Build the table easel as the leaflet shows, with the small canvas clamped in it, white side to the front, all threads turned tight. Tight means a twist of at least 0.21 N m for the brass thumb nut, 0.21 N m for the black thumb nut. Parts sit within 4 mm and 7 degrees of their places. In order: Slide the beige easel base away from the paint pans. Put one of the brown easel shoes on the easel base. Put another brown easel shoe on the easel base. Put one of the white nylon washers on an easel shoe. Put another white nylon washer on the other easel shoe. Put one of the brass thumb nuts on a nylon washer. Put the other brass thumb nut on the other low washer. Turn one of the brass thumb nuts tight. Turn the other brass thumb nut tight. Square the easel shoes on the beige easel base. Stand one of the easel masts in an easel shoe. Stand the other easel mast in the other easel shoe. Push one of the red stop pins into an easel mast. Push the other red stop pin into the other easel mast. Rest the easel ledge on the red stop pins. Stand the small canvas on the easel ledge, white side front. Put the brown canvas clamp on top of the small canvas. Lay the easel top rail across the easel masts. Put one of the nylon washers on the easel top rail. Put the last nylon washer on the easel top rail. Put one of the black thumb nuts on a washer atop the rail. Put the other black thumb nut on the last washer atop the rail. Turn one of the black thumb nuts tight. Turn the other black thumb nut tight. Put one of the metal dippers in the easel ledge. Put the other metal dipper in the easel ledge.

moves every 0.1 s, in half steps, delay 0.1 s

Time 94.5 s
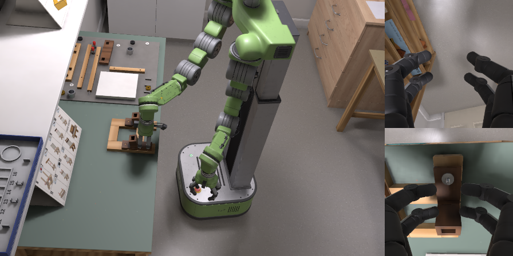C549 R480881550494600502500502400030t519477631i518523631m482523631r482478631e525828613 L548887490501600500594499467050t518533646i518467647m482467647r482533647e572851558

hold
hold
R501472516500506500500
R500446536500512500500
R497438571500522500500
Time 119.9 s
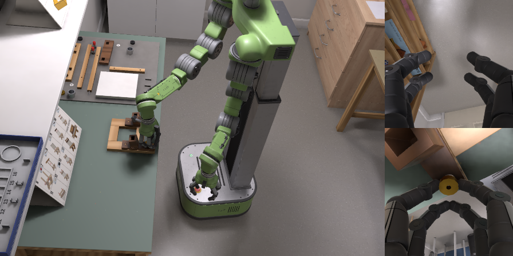C549 R488883548512599493550501587021t519482646i518519646m482506646r482495646e525822616 L548887490501600500594499467050t518533646i518467647m482467647r482533647e572851558

Rt500503499i500495499m500495498r500505498
Rt500499500i500501500m500501500r500499500
Rt500499500i500501500m500501500r500499500
Rt500498500i500502500m500502500r500498500
Rt500498500i500502500m500502500r500498500
Rt500494500i500506500m500507500r500493500
Rt500491500i500508500m500516500r500484500
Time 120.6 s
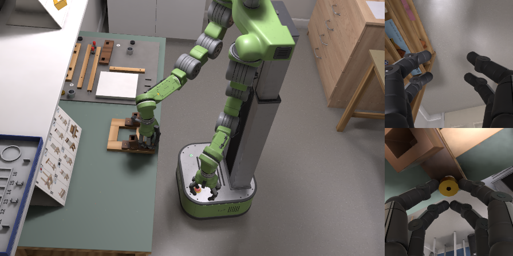C549 R488883548511599493550500587026t519479646i518521646m482509646r482493646e525822616 L548887490501600500594499467050t518533646i518467647m482467647r482533647e572851558

Rt500494500i500506500m500516500r500483500
Rt500498500i500502500
R502496502t500502500i500499500r500493500
R502484502
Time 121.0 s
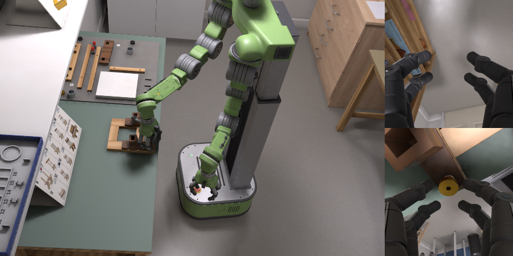C549 R488883548511599493550501587040t519472646i518528646m482524646r482477646e525822616 L548887490501600500594499467050t518533646i518467647m482467647r482533647e572851558

R502468502
R502460502r500499500
R503464504
R503476504
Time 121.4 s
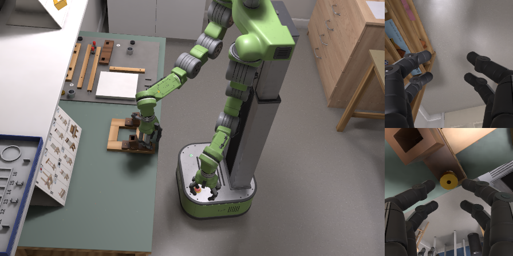C549 R488878548511599493550501587037t519473646i518526646m482526646r482474646e525820616 L548887490501600500594499467050t518533646i518467647m482467647r482533647e572851558

hold
R500498502
hold
R500494502
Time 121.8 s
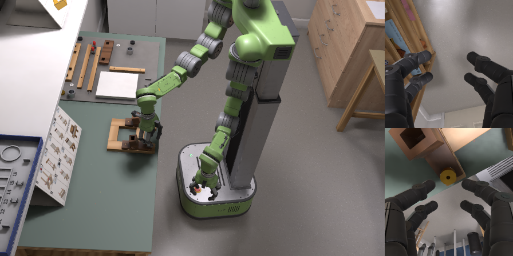C549 R488875548511599493550501587037t519473646i518526646m482526646r482474647e525819616 L548887490501600500594499467050t518533646i518467647m482467647r482533647e572851558

R497476509500502500500
R491456520500506500500
R477444544500512500500
R460440565500516500500
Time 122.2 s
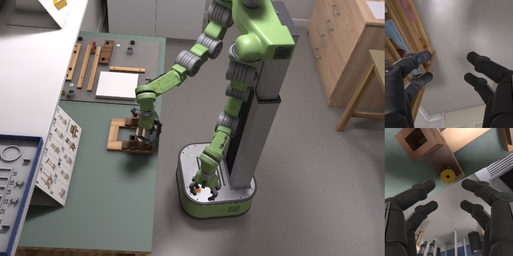C549 R487871550511599493551501586037t519474646i518526646m482526646r482474647e524817617 L548887490501600500594499467050t518533646i518467647m482467647r482533647e572851558

R448448581500518500500
R443458590502520500500
R440472596502520500500
R440482596502520500500
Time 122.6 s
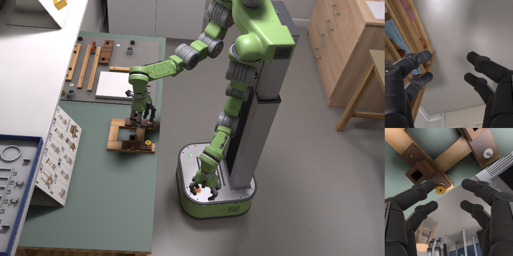C549 R477860565510599491562501578037t519474646i518526646m482526646r482474647e522814626 L548887490501600500594499467050t518533646i518467647m482467647r482533647e572851558

R442500594502522500500
R445516586500520500500
R461532563500516500500
R480538538502510500500
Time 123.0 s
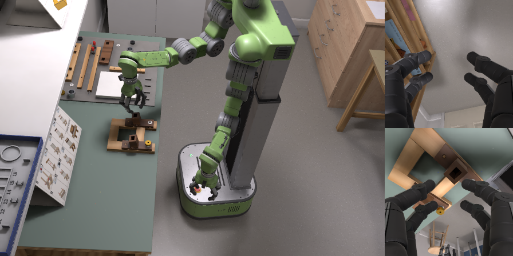C549 R464859584509599489573501568037t519474646i518526646m482526646r482474647e518816636 L548887490501600500594499467050t518533646i518467647m482467647r482533647e572851558

R493526517
R501510504500502500500
hold
hold
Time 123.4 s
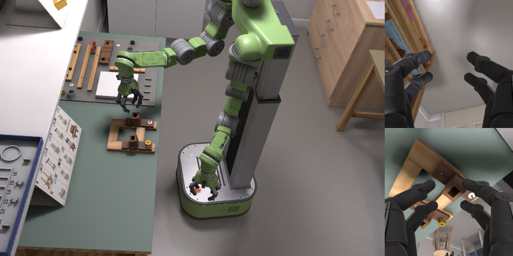C549 R461865588509599489576500565037t519474646i518526646m482526646r482474647e518819638 L548887490501600500594499467050t518533646i518467647m482467647r482533647e572851558

R501498504 B501500501
B503499510
B508498526
B512496544
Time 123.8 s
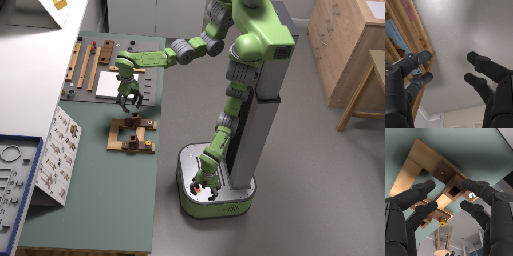C549 R461865588509599489576501565037t519474646i518526646m482526646r482474647e517819638 L549887490501600500595499468050t518533646i518467647m482467647r482533647e572851558

B516495557
B518495564
B519496565
B517496560
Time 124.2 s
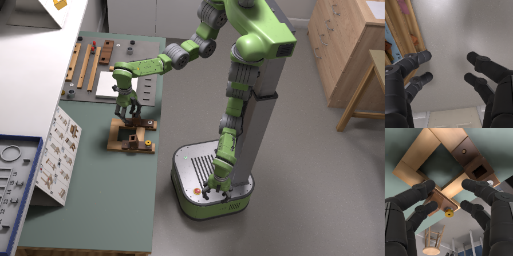C549 R461865569510599491565500576037t519474646i518526646m482526646r482474647e509819627 L563887486501600500598499483050t518533646i518467647m482467647r482533647e575851557

B514496548
B509497531
hold
hold
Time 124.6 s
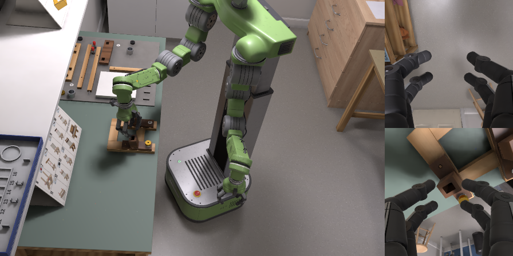C549 R464865551511599493553500585037t519474646i518526646m482526646r482474647e503819617 L577887484501600501600499497050t518533646i518467647m482467647r482533647e579851556

hold
hold
hold
hold
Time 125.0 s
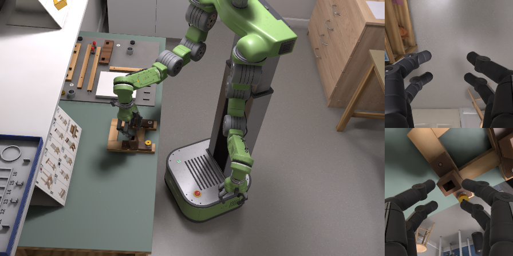C549 R465865552511599492553501585037t519474646i518526646m482526646r482474647e503819616 L577887484500600500600500497050t518533646i518467647m482467647r482533647e579851556

hold
hold
hold
R490484512502514502500
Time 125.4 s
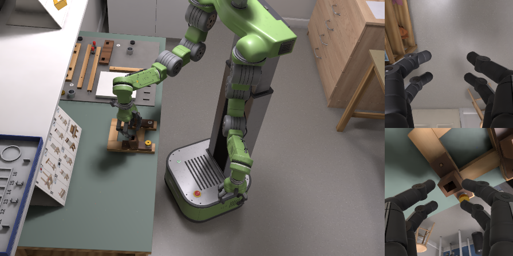C549 R464865552511599492553500585037t519474646i518526646m482526646r482474647e503819616 L577887484501600500600499497050t518533646i518467647m482467647r482533647e579851556

R473470524503530504500
R450468544505550505500
R431478562507564507500
R413484574505572507500
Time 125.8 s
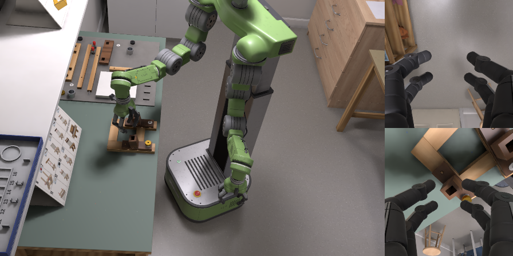C549 R459861556507599493569500572037t519474646i518526646m482526646r482474647e502818618 L577887484501600500600499497050t518533646i518467647m482467647r482533647e579851556

R405492580503574508500
R402498584503574508500
R402502584502572510500
R402506582500570510500
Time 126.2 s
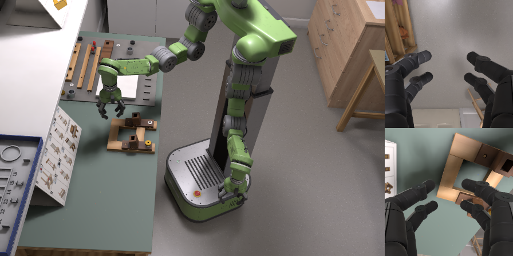C549 R439859572499600494596503527037t519474646i518526646m482526646r482474647e495819624 L577887484501600500600499497050t518533646i518467647m482467647r482533647e579851556

R404508582498568510500
R404510584498568510500
R402514584496568511500
R402516582494566511500
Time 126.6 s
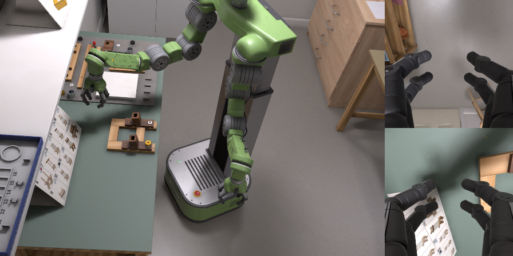C549 R417861589490599496597509476037t519474646i518526646m482526646r482474647e487823630 L577887484501600500600499497050t518533646i518467647m482467647r482533647e579851556

R402518582492566511500
R404520582490568512500
R404522582488568512500
R405526580486568514500
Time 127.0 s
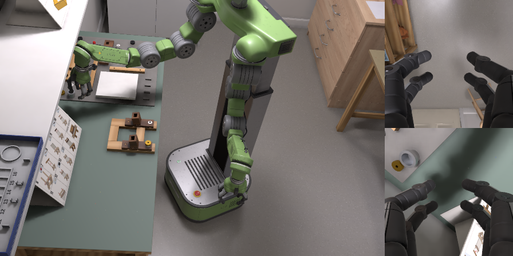C549 R396865606481598497573512433037t519474646i518526646m482526646r482474647e477825636 L577887484501600500600499497050t518533646i518467647m482467647r482533647e579851556

R407530577486570514500
R413536574484570515500
R421540565482566515500
R441544550484554513500
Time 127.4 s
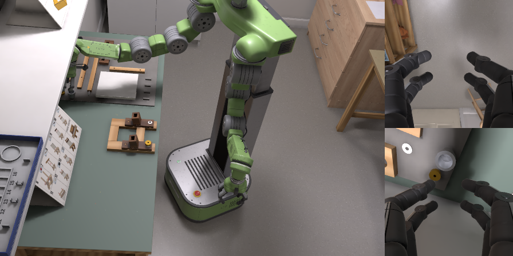C549 R376871623472596500530508405037t519474646i518526646m482526646r482474647e468823642 L577887484501600500600499497050t518533646i518467647m482467647r482533647e579851556

R462540530487540510500
R486524512493520507500
R498508502
hold
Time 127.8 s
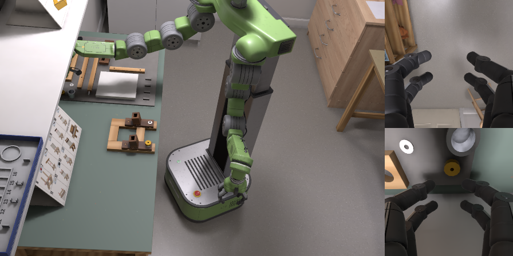C549 R366879630466594500500500400037t519474646i518526646m482526646r482474647e464821645 L577887484501600500600499497050t518533646i518467647m482467647r482533647e579851556

hold
R502500500500500500500
hold
R502510498
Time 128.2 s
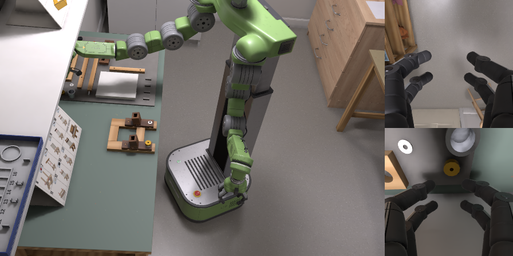C549 R366879630466594500500500400037t519474646i518526646m482526646r482474647e464821645 L577887484501600500600499497050t518533646i518467647m482467647r482533647e579851556

R505530493
R505544491
R503544495
R502530500
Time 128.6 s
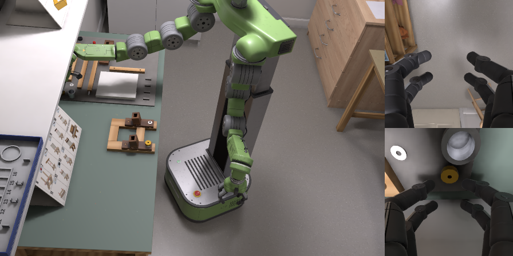C549 R367885629466594500500500400037t519474646i518526646m482526646r482474647e464822644 L577887484501600500600499497050t518533646i518467647m482467647r482533647e579851556

R504516501
hold
hold
Rt500502500i500498500m500498500r500503500
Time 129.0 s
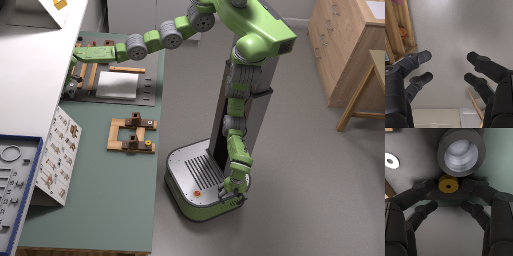C549 R367889629466594500500500400036t519474646i518526646m482526646r482474647e464822644 L577887484501600500600499497050t518533646i518467647m482467647r482533647e579851556

Rt500504500i500496500m500496500r500505500
hold
Rt500504500m500496500r500505500
Rt500505500i500496500m500496500r500505500
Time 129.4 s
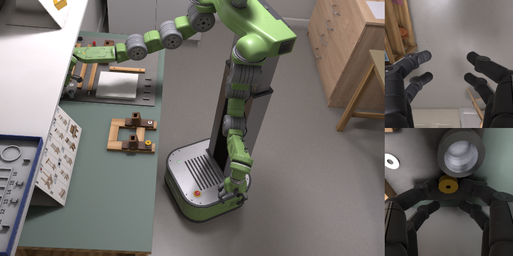C549 R367889629466594500500500400031t518477646i518523646m482522646r482478647e464822644 L577887484501600500600499497050t518533646i518467647m482467647r482533647e579851556

Rm500496500r500505500
Rt500505500i500496500m500496500r500505500
Rt500505500i500496500m500496500r500505500
Rt500501500i500501500m500496500r500505500
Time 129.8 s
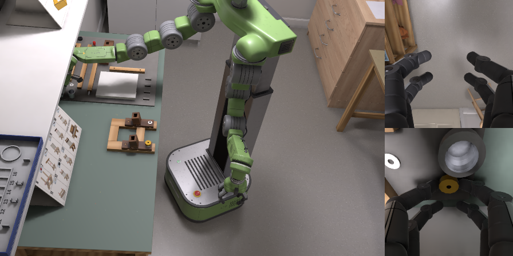C549 R367889629466594500500500400024t518481647i518521646m482518646r482484647e464822644 L577887484501600500600499497050t518533646i518467647m482467647r482533647e579851556

Rt500499500i500501500m500496500r500505500
Rm500496500r500505500
Rm500496500r500505500
Rm500496500r500505500
